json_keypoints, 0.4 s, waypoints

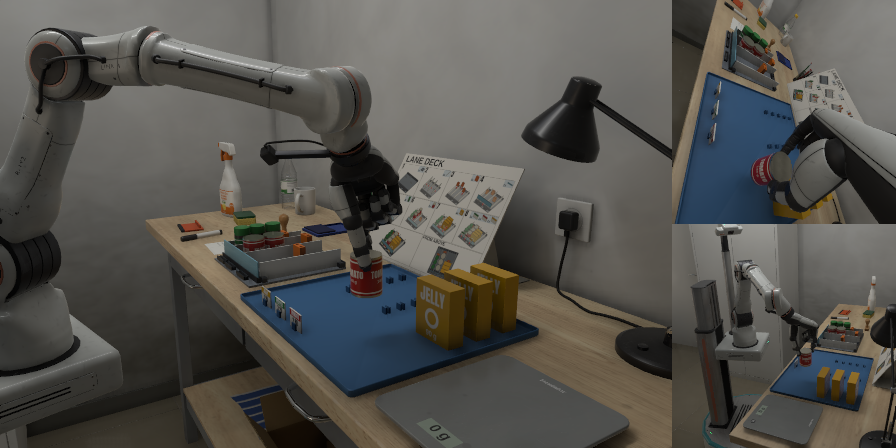R 491 -432 163, 12 -17 -98, 79 62 -1, 30, tips 21 30 176, 22 101 178, 9 62 91, -14 58 81, -31 58 73. Base. Camera -159 -1023 423, 68 69 -23, 71 -70 -2
{"arm": {"points": [476.4, -410.8, 279.8, 471.3, -447.2, 162.9, 510.6, -416.4, 162.3], "thumb": [21.4, 30.3, 176.3], "index": [22.1, 100.6, 177.8], "middle": [8.8, 62.4, 90.6], "ring": [-14.1, 58.3, 81.0], "little": [-30.5, 58.3, 73.1]}, "base": [0.0, 0.0, 0.000]}

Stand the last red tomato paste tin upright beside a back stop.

{"arm": {"points": [520.3, -322.0, 293.1, 521.2, -353.3, 175.9, 549.1, -331.3, 175.6], "thumb": [22.5, 48.4, 173.1], "index": [23.9, 83.6, 174.0], "middle": [8.8, 64.1, 89.0], "ring": [-14.1, 60.3, 79.3], "little": [-29.9, 58.2, 72.9]}, "base": [0.0, 0.1, 0.000]}
